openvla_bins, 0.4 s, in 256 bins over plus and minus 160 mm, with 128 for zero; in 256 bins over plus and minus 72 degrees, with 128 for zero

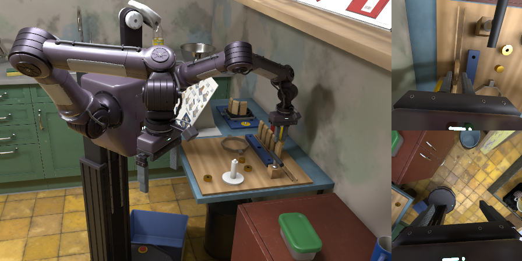R -87 107 888, -5 89 46, -53 37 -77, 110. L 359 35 1565, -5 89 45, -97 7 -24, 23. Base. Camera 842, 5 -89 -46

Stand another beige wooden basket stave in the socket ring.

128 128 128 128 128 128 255 128 139 134 128 128 128 53 128 128 128
